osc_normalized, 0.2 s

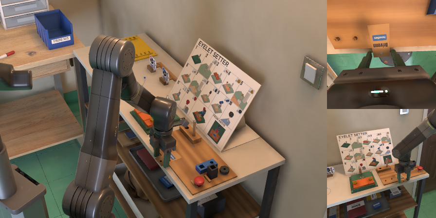R 449 37 20, -5 2 -100, -35 -94 0, 58. Base. Camera -492 -709 1136, 63 50 -59, 62 -79 0

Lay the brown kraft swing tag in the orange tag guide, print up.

[0.005, -0.001, 0.005, 0.056, 0.152, -0.001, -0.05, 0.000, 0.000, 0.000]
